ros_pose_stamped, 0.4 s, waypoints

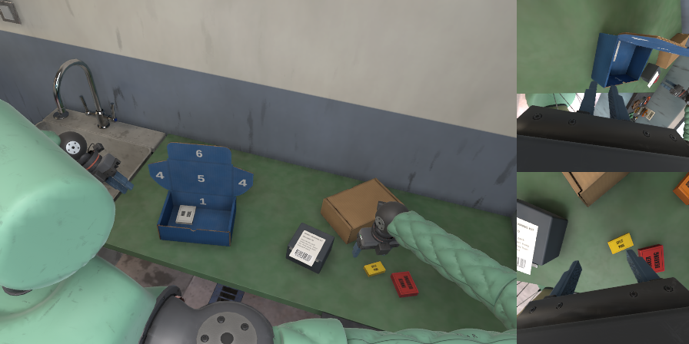R 651 -500 118, 16 7 -98, 38 -93 0, 80. L 624 284 174, 12 -63 -76, 14 -75 65, 22. Base. Camera -113 -320 1111, 70 16 -70, 27 -96 4
right_pose: {position: {x: 0.6510, y: -0.5003, z: 0.1182}, orientation: {x: -0.978, y: -0.191, z: -0.086, w: 0.017}}
right_gripper: {position: 0.0797}
left_pose: {position: {x: 0.6242, y: 0.2838, z: 0.1737}, orientation: {x: 0.935, y: 0.088, z: 0.033, w: 0.342}}
left_gripper: {position: 0.0217}
base: {forward: 0.0000, left: 0.0000, turn_left: 0.000}

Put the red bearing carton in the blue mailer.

right_pose: {position: {x: 0.6433, y: -0.6190, z: 0.1028}, orientation: {x: -0.974, y: -0.208, z: -0.085, w: 0.016}}
left_pose: {position: {x: 0.6244, y: 0.2838, z: 0.1737}, orientation: {x: 0.935, y: 0.088, z: 0.032, w: 0.342}}
base: {forward: -0.0001, left: 0.0000, turn_left: 0.000}
